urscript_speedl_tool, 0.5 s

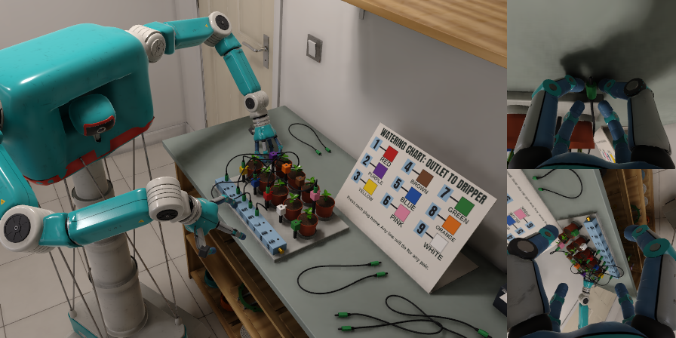R -73 756 808, 48 76 44, -77 12 63, 100, tips 0 -57 124, 57 0 123, 0 57 123, -57 0 123. L 61 983 1414, 25 88 -40, 25 34 91, 29, tips 0 21 123, 21 0 123, 0 -22 123, -21 0 123. Base. Camera 1003, 0 59 81, 100 0 0

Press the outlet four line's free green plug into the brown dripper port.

speedl(in_tool([0.000, 0.000, 0.000, 0.00, 0.00, 0.00]), a=5) # right
rq_move(51) # right
set_thumb([0.000, 0.000, 0.000]) # right
set_index([0.000, 0.000, 0.000]) # right
set_middle([0.000, 0.000, 0.000]) # right
set_ring([0.000, 0.000, 0.000]) # right
speedl(in_tool([0.002, 0.001, 0.002, 0.00, 0.00, 0.00]), a=5) # left
rq_move(255) # left
set_thumb([0.000, -0.015, -0.006]) # left
set_index([-0.019, 0.000, -0.008]) # left
set_middle([0.000, 0.019, -0.007]) # left
set_ring([0.018, 0.000, -0.008]) # left
set_base([0.000, 0.000, 0.000])
